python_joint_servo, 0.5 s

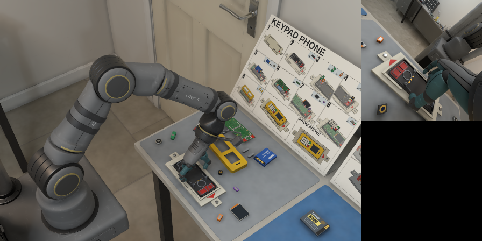R joints -5 37 -20 93 2 86 164, 393 -99 876, 2 -2 -100, -100 -1 -2, 40, tips 13 3 97, 12 75 98, 5 37 57. Torso joints 521. Base. Camera -45 -696 1843, 39 58 -71, 81 -58 -3
arm.servo_j([-0.082, 0.653, -0.346, 1.623, 0.034, 1.505, 2.865])
arm.gripper.move(0.040)
arm.move_thumb(0.013, 0.003, 0.097)
arm.move_index(0.012, 0.075, 0.098)
arm.move_middle(0.005, 0.037, 0.057)
torso.move(0.521)
base.move(0.000, 0.000, 0.000)

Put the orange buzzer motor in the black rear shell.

arm.servo_j([-0.086, 0.635, -0.348, 1.625, 0.013, 1.516, 2.843])
arm.gripper.move(0.037)
arm.move_thumb(0.012, 0.006, 0.094)
arm.move_index(0.012, 0.072, 0.095)
arm.move_middle(0.005, 0.037, 0.063)
